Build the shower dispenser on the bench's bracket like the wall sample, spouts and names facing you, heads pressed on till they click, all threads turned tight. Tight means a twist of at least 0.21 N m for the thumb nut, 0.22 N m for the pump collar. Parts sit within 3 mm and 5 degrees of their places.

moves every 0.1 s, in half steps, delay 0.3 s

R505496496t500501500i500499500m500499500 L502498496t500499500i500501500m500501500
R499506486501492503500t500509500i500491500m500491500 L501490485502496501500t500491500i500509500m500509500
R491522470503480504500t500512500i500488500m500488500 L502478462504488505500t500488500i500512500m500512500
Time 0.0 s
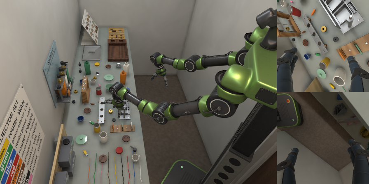C544 R564791581500600500419500559126t500425646i512574647m488574647e609705535 L469782488461588528571548448126t500575645i512426647m488426647e548720430

R482538452503462506500t500511499i500489499m500489499 L503460431510472507500t500489500i500511500m500511500
R476546439504444509500t500510499i500490499m500490499 L504444400517456511500t500489500i500511500m500511500
R474546425506430510500t500511500i500489500m500489500 L506434378526440514500t500489500i500511500m500511500
R475542414510420512500t500512500i500488500m500488500 L510430367534430513500t500489500i500511500m500511500
R478530402510414510500t500512500i500488500m500488500 L518430360539424512500t500489500i500511500m500511500
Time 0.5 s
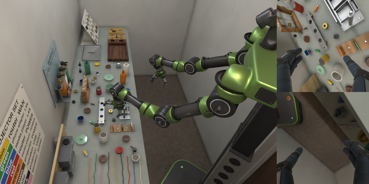C544 R560797575497600501409497541099t500441645i512557646m488557646e609710530 L468776478453584526576554463100t500559646i512442647m488442647e553726424

R481518388511412508500t500512500i500488500m500488500 L525428355544424507500t500489500i500511500m500511500
R482504372512412504500t500512500i500488500m500488500 L533430350546424502500t500489500i500511500m500511500
R486492356512412502500t500512500i500488500m500488500 L539432346548426499500t500496500i500503500m500503500
R488480344512414499500t500512500i500488500m500488500 L544438345549426492500t500484497i500513498m500513498
R488472335510414498500t500512500i500488500m500488500 L547442344550428488500t500496499i500503499m500503499
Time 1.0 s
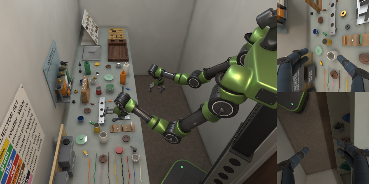C544 R555802557490599503401490489066t500458645i512541647m488541647e617727510 L471763453438576521578561513069t500543646i512458647m488458647e567738407

R489466333508416498500t500512500i500488500m500488500 L549448345550430483500t500484497i500513498m500513498
R489462333507418495500t500502500i500499500m500499500 L551454348552430480500t500505501i500497501m500497501
R489460333506418494500t500510497i500492498m500492498 L551460353551430477500
R487460332505420491500t500504500i500496500m500496500 L551464357549430476500
R487460332503420490500t500509497i500493498m500493498 L549468361546430473500
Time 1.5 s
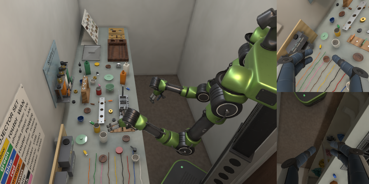C544 R552796522489599504427495431035t500474645i512526647m488526647e629737491 L480752419436576515560537571050t500533645i512466646m488466646e581742395

R487460332501420489500t500519492i500485495m500485495 L551472362545430472500
R489460333498420490500t500502500i500498500m500498500 L550474364543428471500
R490460332498420490500t500507498i500493499m500493499 L553478363541428470500
R490460332498420492500t500489505i500507503m500507503 L555480364538426468500
R489460333497422494500 L556482362536426467500
